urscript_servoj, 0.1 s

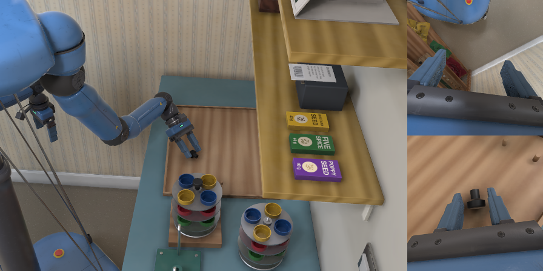R joints -19 23 59 -46 -97 -73, 547 -225 876, 3 -75 -66, -100 -4 0, 42. L joints -5 -43 139 0 -95 5, 181 207 906, 1 0 -100, 0 100 0, 94. Torso joints 761. Base. Camera -373 -1149 2085, 55 52 -65, 71 -70 5
servoj([-0.3288, 0.4063, 1.0230, -0.8067, -1.6897, -1.2738]) # right
rq_move(141) # right
servoj([-0.0841, -0.7514, 2.4238, 0.0008, -1.6650, 0.0829]) # left
rq_move(0) # left
set_torso([0.761])
set_base([0.000, 0.000, 0.0000])

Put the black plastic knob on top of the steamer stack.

servoj([-0.3295, 0.4090, 0.9965, -0.8033, -1.6726, -1.2561]) # right
servoj([-0.0853, -0.7522, 2.4242, 0.0007, -1.6644, 0.0841]) # left
